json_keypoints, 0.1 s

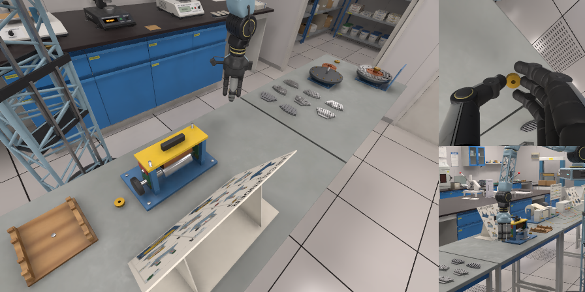R 632 260 121, 2 1 -100, -13 99 0, 24, tips 0 -22 176, 30 12 176, 0 25 179, -30 13 176. Camera 700 -562 626, -8 70 -71, 97 20 9
{"arm": {"points": [629.9, 259.7, 241.2, 635.2, 238.7, 121.2, 629.3, 282.0, 121.3], "thumb": [0.0, -21.8, 175.7], "index": [30.3, 12.2, 176.0], "middle": [0.0, 25.2, 179.4], "ring": [-30.3, 12.9, 176.2]}}

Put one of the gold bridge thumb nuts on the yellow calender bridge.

{"arm": {"points": [628.3, 250.7, 245.3, 636.1, 238.5, 125.4, 622.4, 263.4, 125.3], "thumb": [0.0, -15.0, 172.8], "index": [30.3, 14.2, 176.0], "middle": [0.0, 12.7, 175.4], "ring": [-30.3, 14.4, 176.1]}}
